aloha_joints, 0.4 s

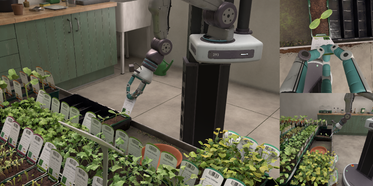R joints 64 57 128 -41 102, 238 -368 120, 26 -53 -81, -95 -28 -13, 0, tips 0 -3 121, 4 2 123, -6 3 119. Torso joints 689. Camera 1383 -374 635, -92 3 -40, 4 100 -1
[1.117, 0.989, 2.242, -0.721, 1.782, 0.00, 0.000, -0.003, 0.121, 0.004, 0.002, 0.123, -0.006, 0.003, 0.119, 0.689]

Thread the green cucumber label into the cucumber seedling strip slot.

[1.120, 0.948, 2.269, -0.705, 1.778, 0.36, 0.000, 0.024, 0.098, -0.031, -0.017, 0.081, 0.022, -0.013, 0.091, 0.689]
